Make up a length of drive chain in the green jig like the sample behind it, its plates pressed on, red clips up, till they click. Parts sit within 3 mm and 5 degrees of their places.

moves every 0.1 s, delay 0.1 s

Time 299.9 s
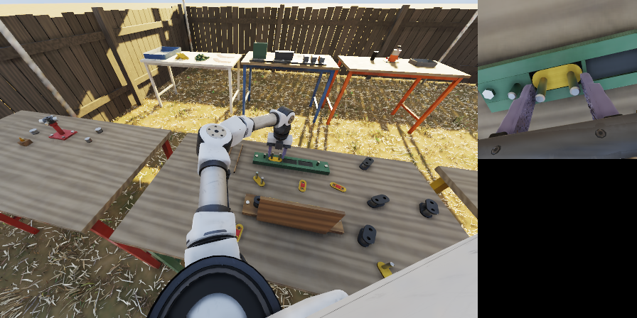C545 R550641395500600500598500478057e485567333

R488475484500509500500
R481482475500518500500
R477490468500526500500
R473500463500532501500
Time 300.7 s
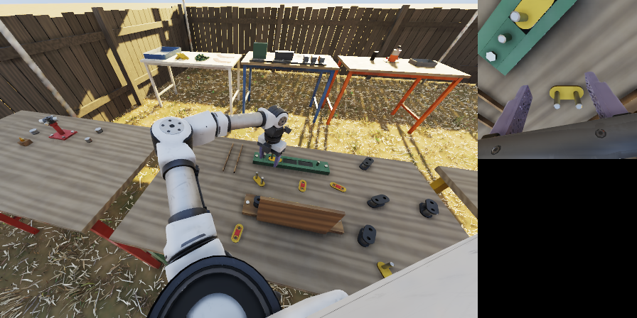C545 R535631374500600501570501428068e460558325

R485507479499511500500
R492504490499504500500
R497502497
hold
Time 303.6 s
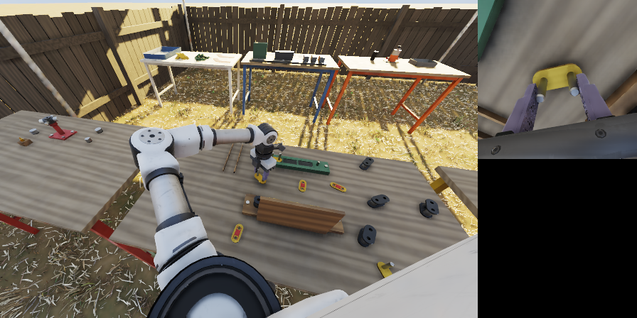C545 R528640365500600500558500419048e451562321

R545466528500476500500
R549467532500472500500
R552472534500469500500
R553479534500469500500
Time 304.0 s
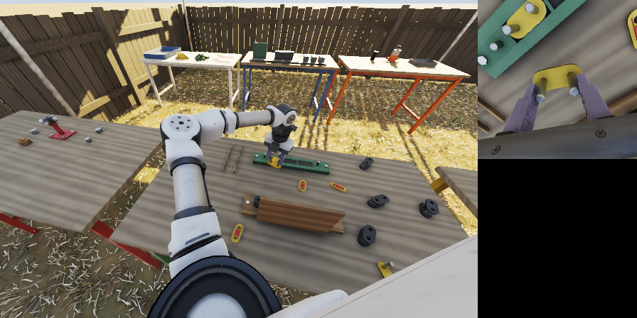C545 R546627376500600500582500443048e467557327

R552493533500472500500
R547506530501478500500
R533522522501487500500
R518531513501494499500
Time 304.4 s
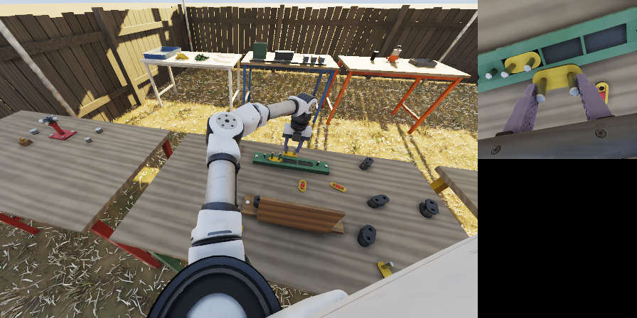C545 R566626389500600499597500476048e493559333

R506533506
R501527502
R500516500
hold
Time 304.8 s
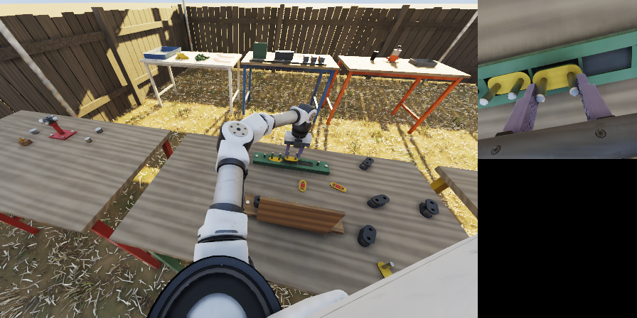C545 R569637391500600500598500479048e500566334

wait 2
R499501500
R498503500
R498505500
R499505500
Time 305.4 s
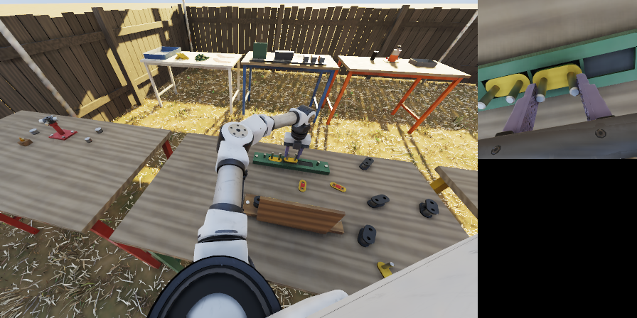C545 R569639391500600500598500479048e499567334

R500505500
R501505500
R501505500
hold
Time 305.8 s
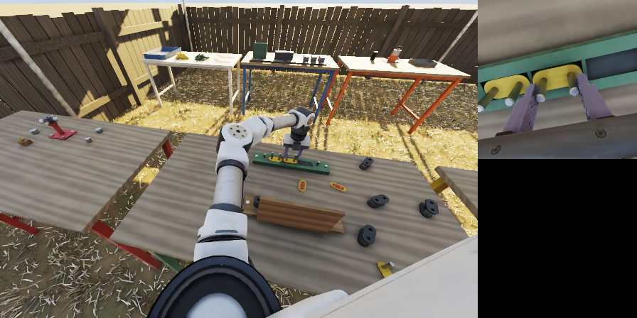C545 R568640391500600500598500479048e500568334

hold
R500498500
R500492500
R500491500
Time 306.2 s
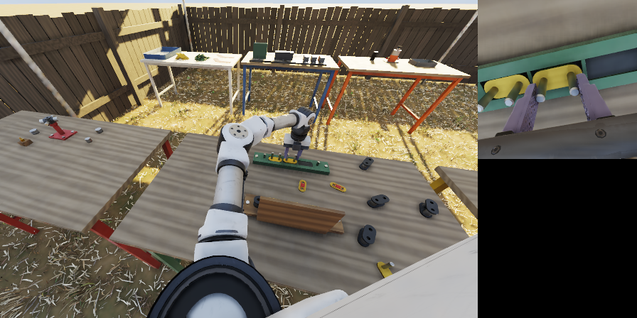C545 R568640391500600500598500479048e500568334

hold
hold
hold
R500502500
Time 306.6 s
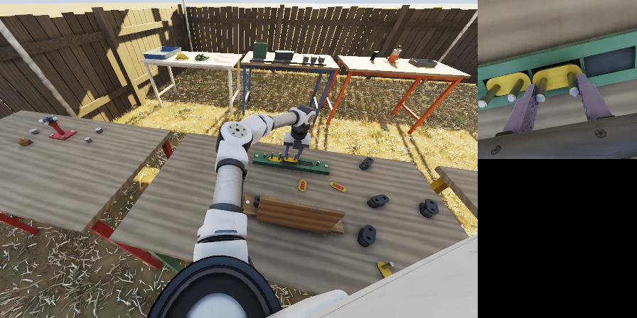C545 R568638391501600500598500479048e499567334

R501504500500501501500
R501505500
R501505500500500500500
R499505500
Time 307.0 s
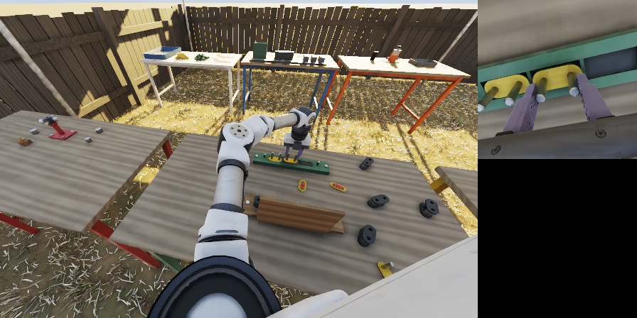C545 R569640391500600500598500478048e500567334

R499505500
R500504500
hold
hold
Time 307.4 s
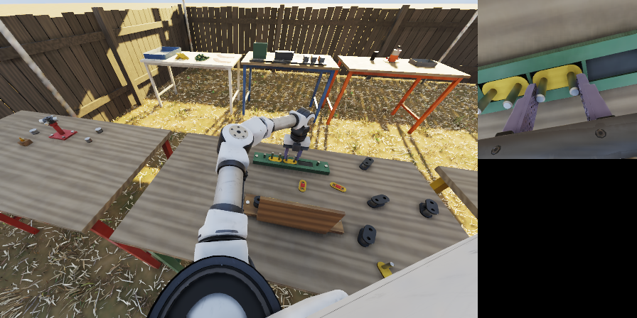C545 R569641391500600500598500478048e500568334

R501501500500500500510
R501501500500500500509
hold
hold
hold
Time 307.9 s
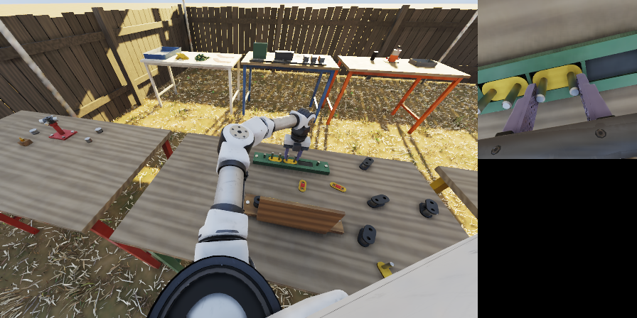C545 R569641391499600500598501479048e500568334

hold
hold
hold
R500488500
R501477498500501500511
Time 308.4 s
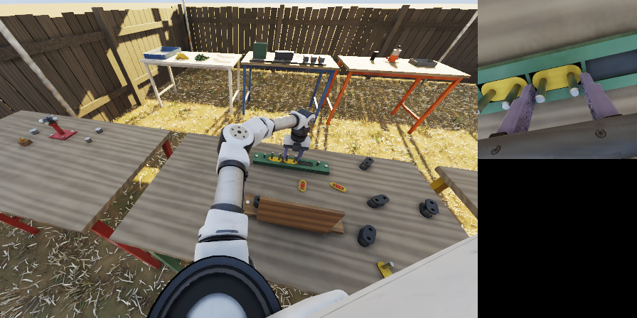C545 R569641391500600500598500478057e500568334

R504471490500503500500
R509475478500505500500
R517482462500511500500
R523489448500516500500
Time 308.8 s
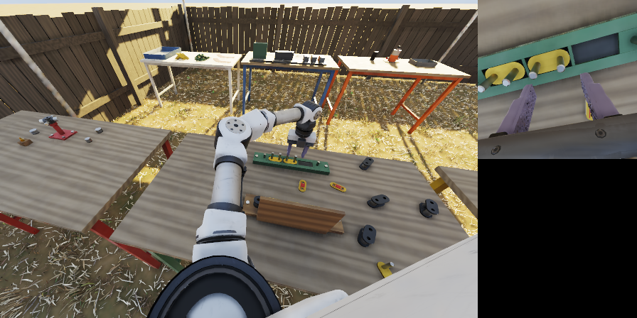C545 R571631385500600501596500473060e498563333

R527494440499519500500
R528497438499520500500
R529498438500521500500
R528498438500522500500
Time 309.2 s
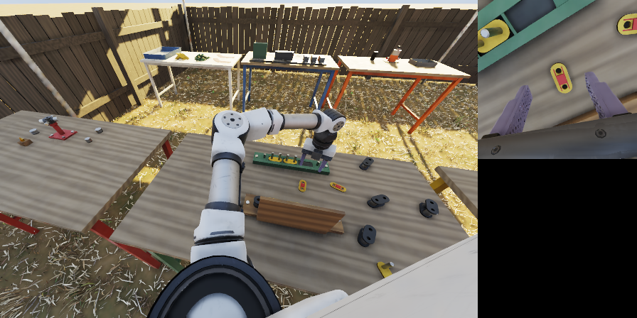C545 R582628361500600500586500449068e497558333

R528499437499521500500
R528499438499521500500
R528500438500521500500
R528501438500521500500
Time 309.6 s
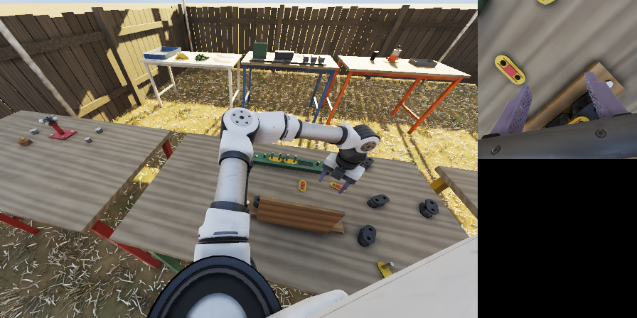C545 R593628336500600500567500426068e503556332

R528503438500521500500
R528505438499521500500
R528506438499521500500
R528506438500520500500
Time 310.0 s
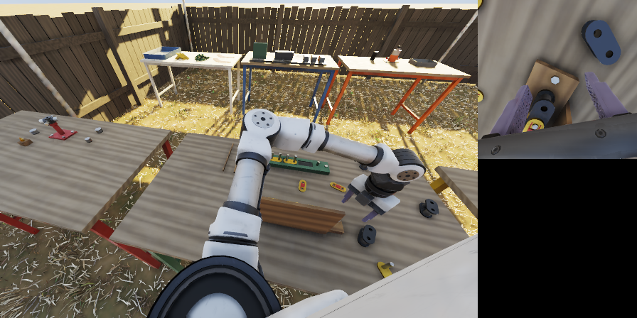C545 R604629311500600500542500409068e515556330

R528507439500520500500
R527508439500520500500
R526509442499515500500
R523508447499509500500
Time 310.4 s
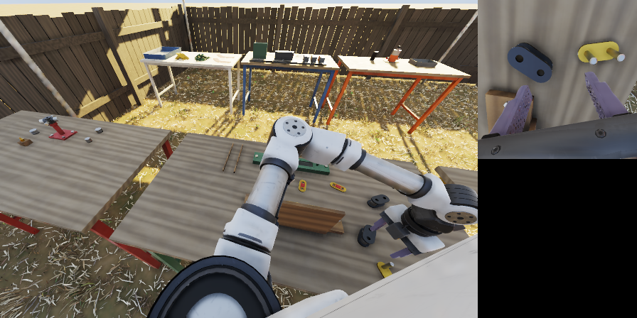C545 R615632286500600501515501401068e533558325

R518506459
R513504472
R506502486
hold
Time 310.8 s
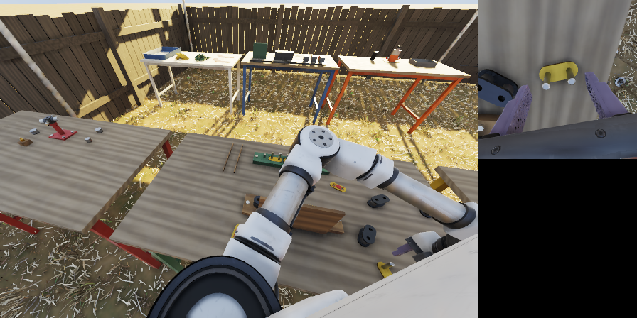C545 R622635271500600500510500401068e546560318

hold
hold
R495505502500501500500e495504504
R490511504500502500500e493508506
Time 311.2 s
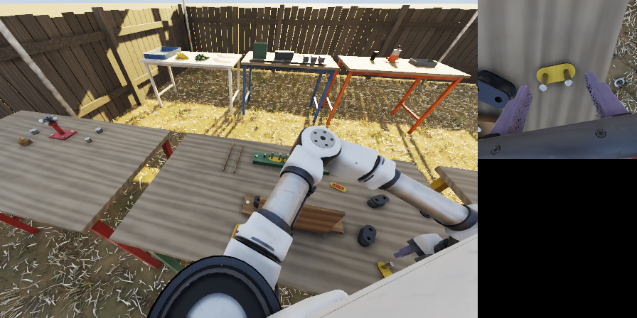C545 R622635271500600500510500401068e547560318

R490519504
R494524502
R498524500
R500518500
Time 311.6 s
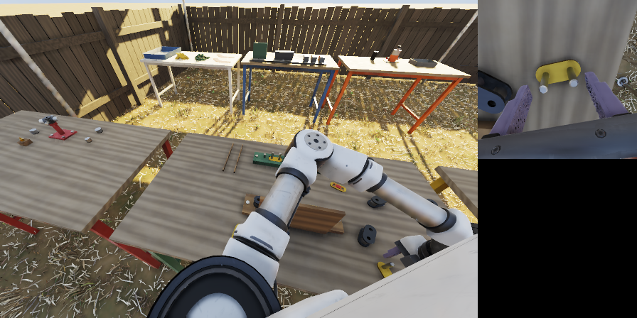C545 R619643272500600500509500400068e545563320

R500509501
R500503500
hold
hold
R500500500500500500470
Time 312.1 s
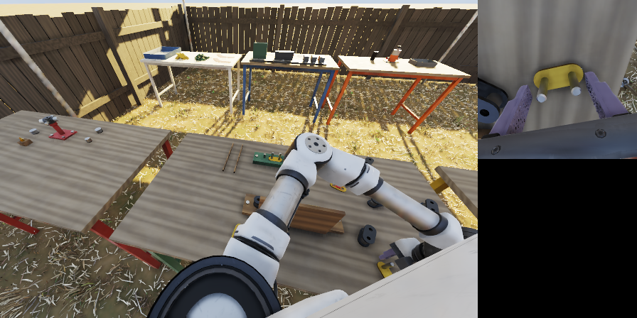C545 R619646272500600500509500400068e545566320

hold
hold
hold
hold
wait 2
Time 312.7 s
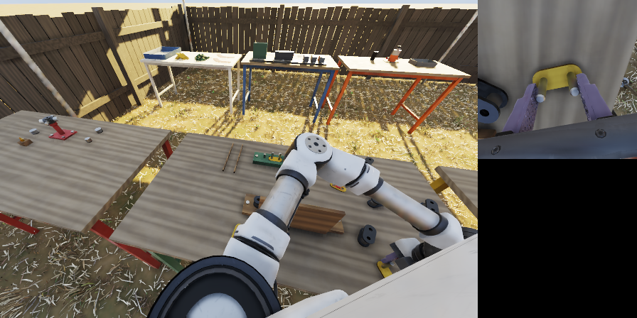C545 R619646272500600500509500400048e545566320

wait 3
R500488502
R498476506
R495466518500496500500
R490465533500490500500
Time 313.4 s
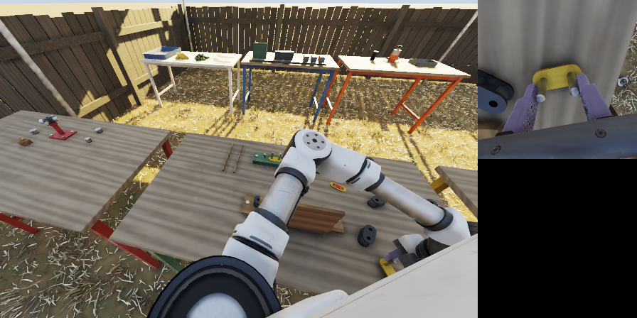C545 R618640273500600500509500400048e544564320

R487473550500483500500
R484483560500479500500
R482491565500477500500
R482493566500477500500
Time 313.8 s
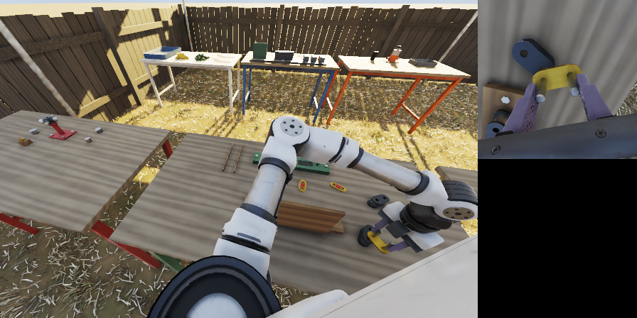C545 R613630294500600499533500405048e531558325

R482493566500476500500
R482493566500476500500
R482493565501476500500
R482493566501477501500
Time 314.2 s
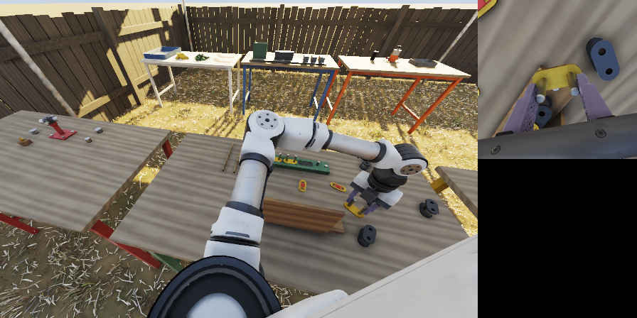C545 R606628321500600499562499422048e518556330

R482493566500477501500
R482493566500476500500
R482493565500476500500
R482493565501476500500
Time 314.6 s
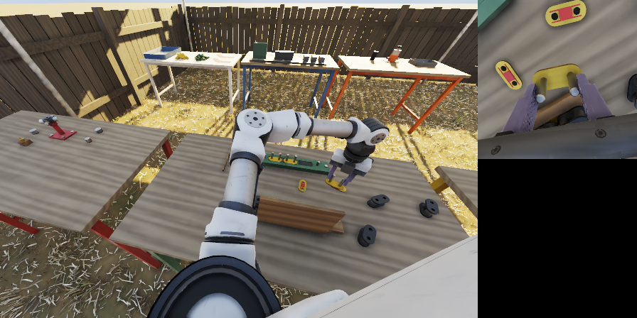C545 R598625347500600499584500447048e511556331

R482494565501477500500
R482497565501479500500
R483502561500485500500
R486510553500492500500
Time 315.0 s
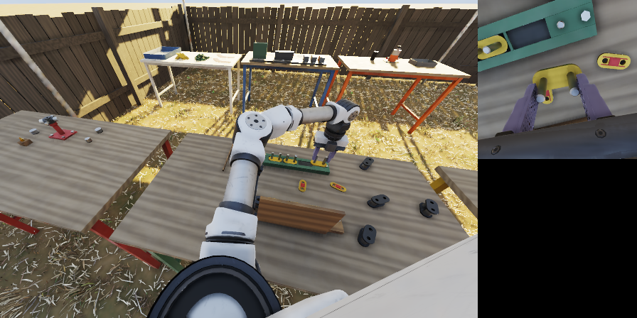C545 R591623374500600500597500475048e511558331

R491521537501497500500
R495531520
R499532508
R500526502
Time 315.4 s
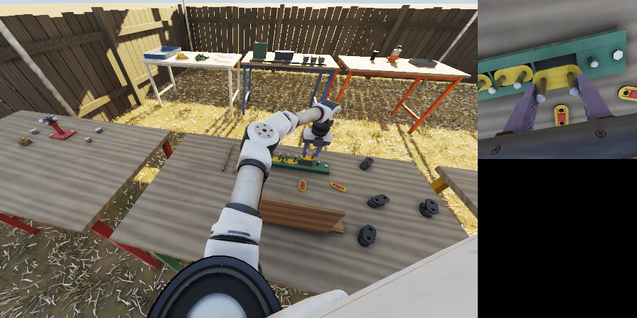C545 R587632387500600500598500480048e516565331

R501515500
hold
hold
R500499499
hold
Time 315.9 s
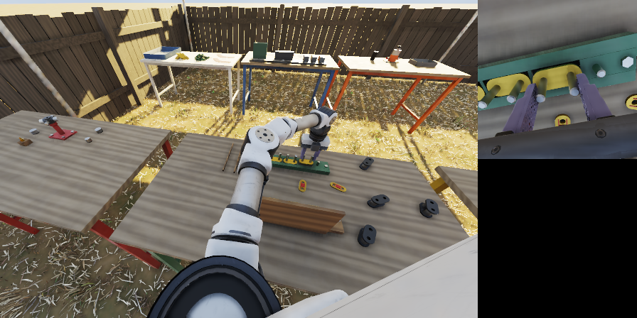C545 R587638387500600500598500479048e517569332

hold
R500502499
R500504499
R500505499
R500505500
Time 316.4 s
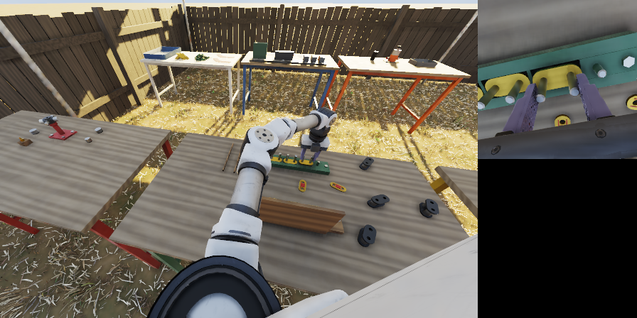C545 R587639387500600500598500479048e516569332

R500505500
R500506500
hold
hold
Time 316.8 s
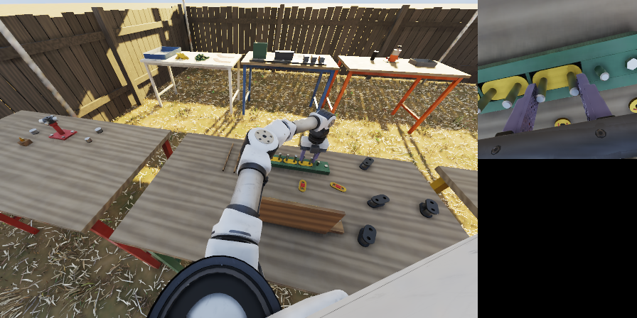C545 R587641387500600500598500479048e517570332

hold
R500501500500500500510
R500501500500500500509
hold
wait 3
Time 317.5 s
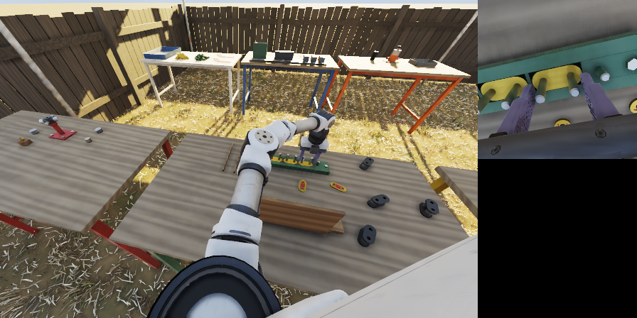C545 R587641387500600500598500479057e517570332

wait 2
R501487500
R502475499500501500500
R510471496500506500500
R518477493500513500500
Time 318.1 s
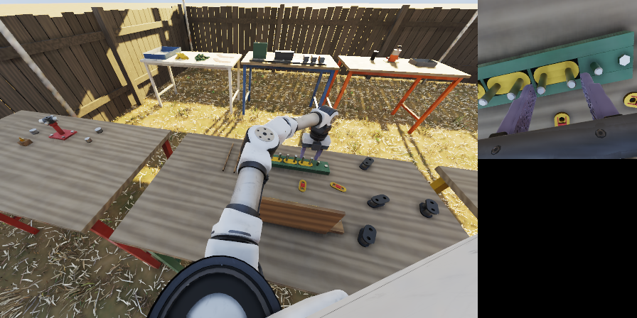C545 R588635387500600500598500478057e517568332

R527486491500522500500
R531493490500530500500
R533499488500533500500
R532502488500532500500
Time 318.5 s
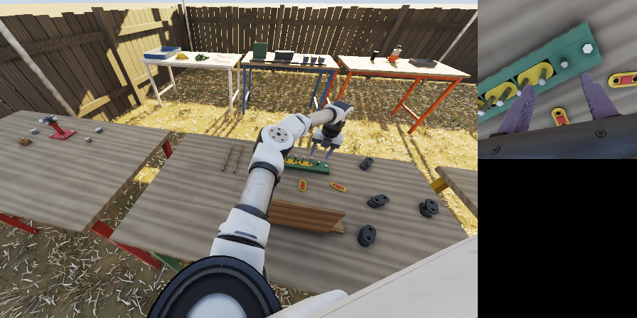C545 R599630383500600500585500447057e525566329

R528504490500525500500
R522504493501518500500
R513503496501509500500
hold
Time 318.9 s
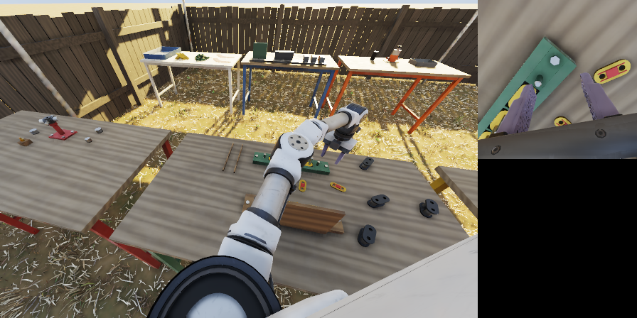C545 R609631379500600500564500423057e537569325

hold
hold
B500498500
B499494500
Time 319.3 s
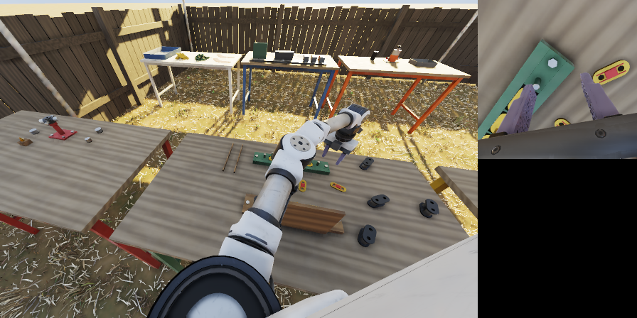C545 R610631379500600500563500422057e538569324

B498488500
B498482500
B497476500
B496470500
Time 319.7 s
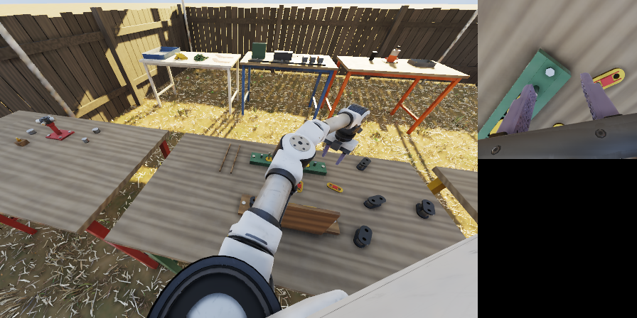C545 R610631379500600500563500422057e537569324

B495465500
B495462500
B495459499
B495457499
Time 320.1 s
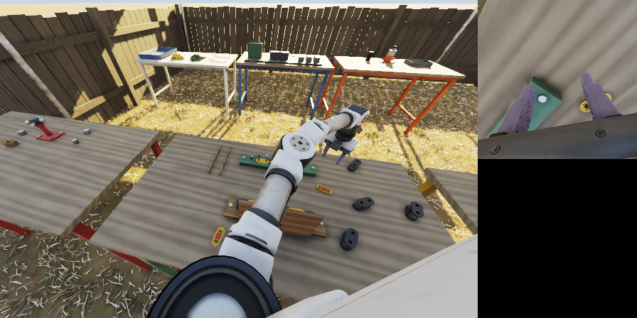C545 R610631379500600500563500422057e536569324

B495455500
B494456500
B494457500
B494459500
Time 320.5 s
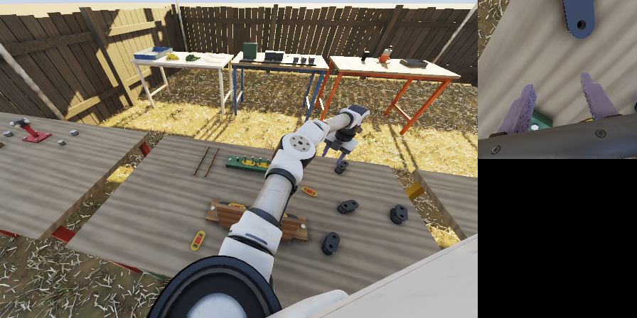C545 R610631379500600500563500422057e536569324

B495461500
B496464500
B496469499
B497474500
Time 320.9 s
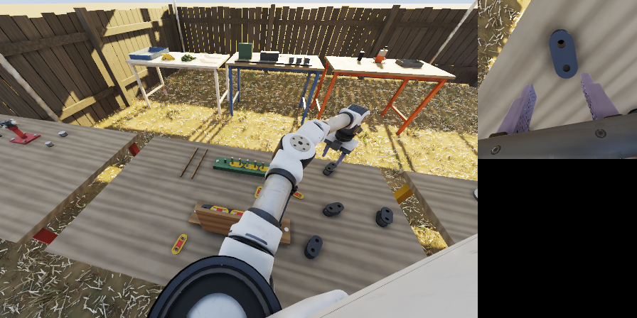C545 R610631379500600500563500422057e536569324

B497480500
B498486500
hold
hold
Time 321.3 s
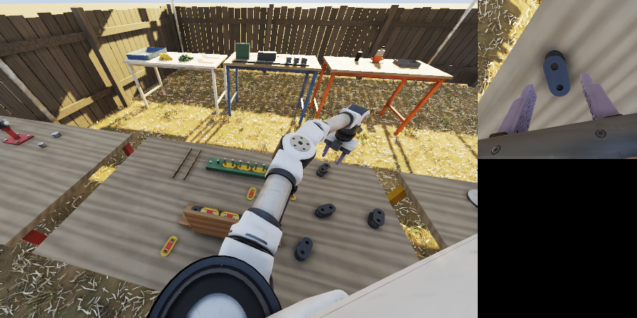C545 R610631379500600500563500422057e537569324

hold
hold
hold
hold
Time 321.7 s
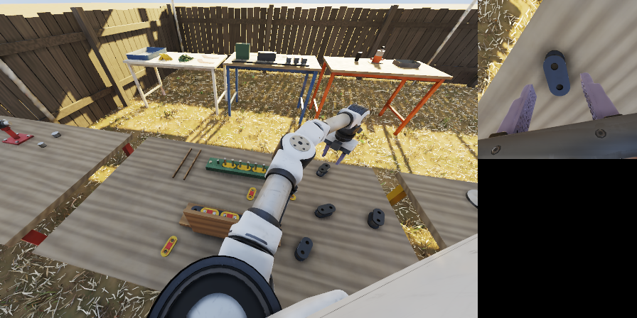C545 R610631379500600500563500422057e538569324

hold
R500501500
R498506501
R496512502
R495514502500499500500
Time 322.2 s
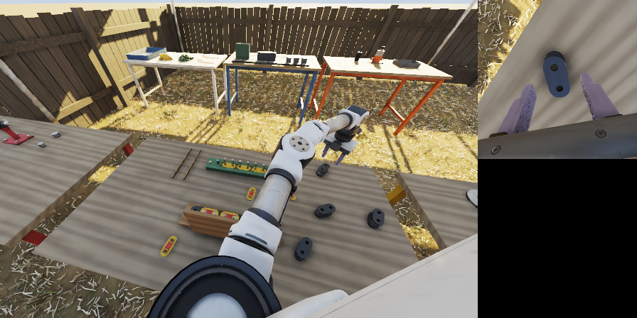C545 R609633379500600500563500422057e538570324

R497512501
R498507501
hold
hold
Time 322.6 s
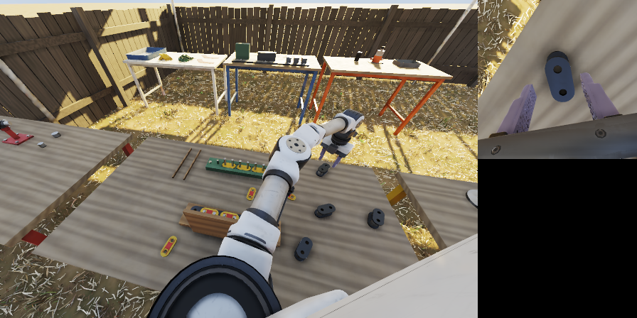C545 R608637380500600500564500423057e536572325

hold
R499508497
R497517495
R497527495500501500500
R498531497
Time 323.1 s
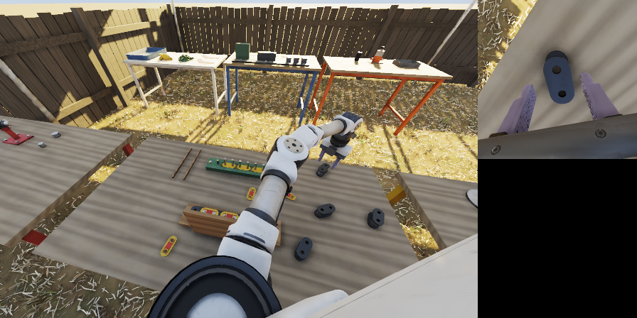C545 R607640379500600500564500423057e535573326

R499528498
R499520499
R500509500
hold
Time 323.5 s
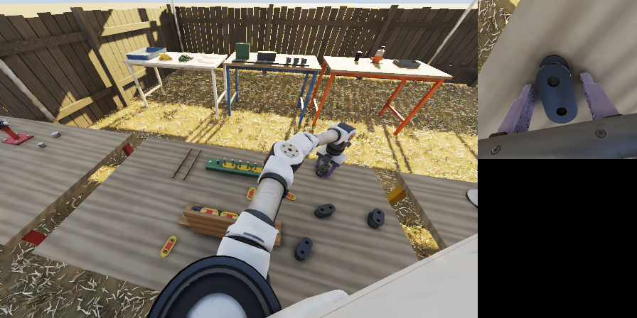C545 R607650378500600500563500422057e534578326

hold
R500500500
hold
R500500500500500500468
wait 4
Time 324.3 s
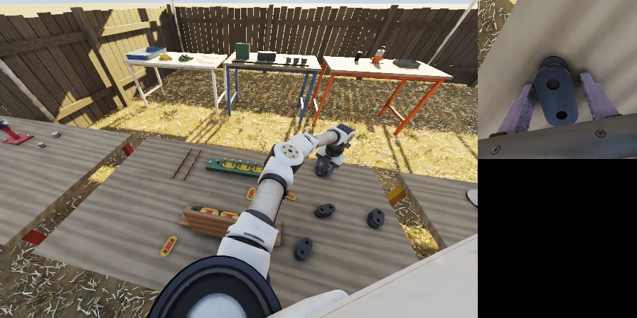C545 R607651378500600500563500422053e534578326

hold
hold
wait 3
R497489500
R491478501500502500500
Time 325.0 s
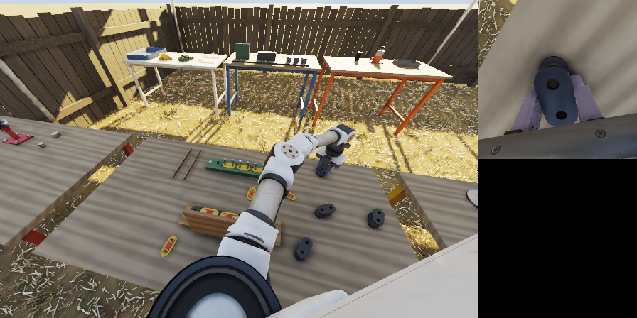C545 R607651378500600500563500422036e534578326

R474470504500508500500
R457470506500515500500
R443472508500521500500
R437474509500526500500
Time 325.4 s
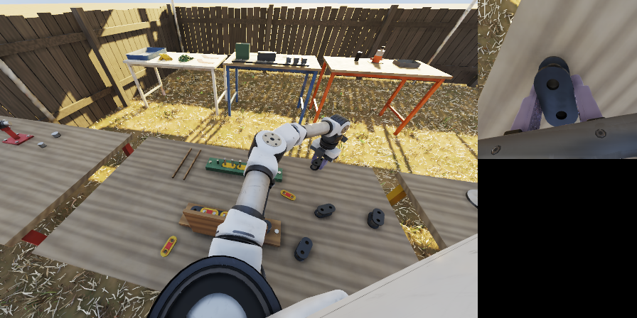C545 R595640380500600501552501414036e522572331

R434478509500528500500
R432481509500529501500
R431485509500529501500
R431489510500529501500
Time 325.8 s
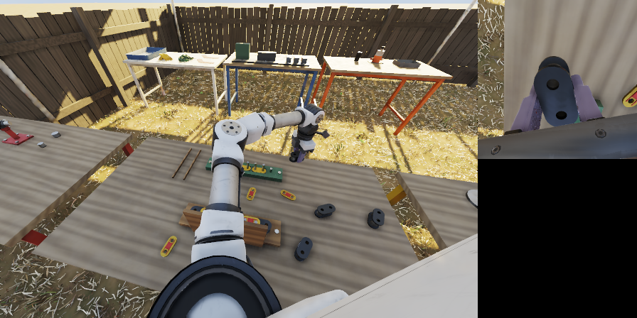C545 R568632383500600501515501401036e496565334

R434493510500526500500
R440496508500521500500
R453498506500513500500
R468499504
